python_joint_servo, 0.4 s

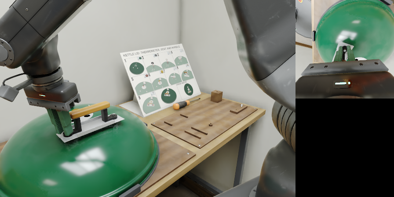R joints -54 39 87 -11 57 108, 430 346 156, 10 -12 -99, 74 67 0, 14. Torso joints 439. Camera -78 359 410, 84 -40 -36, -44 -90 -2
arm.servo_j([-0.947, 0.683, 1.510, -0.184, 0.989, 1.883])
arm.gripper.move(0.014)
torso.move(0.439)

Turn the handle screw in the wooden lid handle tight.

arm.servo_j([-0.950, 0.666, 1.546, -0.199, 0.934, 1.650])
arm.gripper.move(0.000)
